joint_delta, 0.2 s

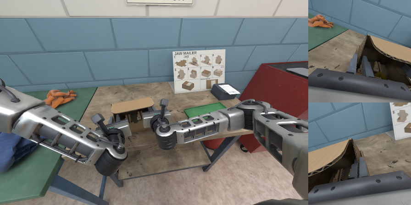R joints 64 36 -97 123 -15 -87 99, 491 -92 106, 96 3 -26, 2 -100 -6, 2. L joints 98 13 -131 126 15 -103 138, 456 75 110, 95 8 -30, 11 -99 6, 15. Torso joints 414. Base. Head -13 39. Camera 122 -20 448, 75 -18 -63, -23 -97 0

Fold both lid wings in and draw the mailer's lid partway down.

R506501504501521504491498 L544580509585512558495500 T496 B500500500 E500500
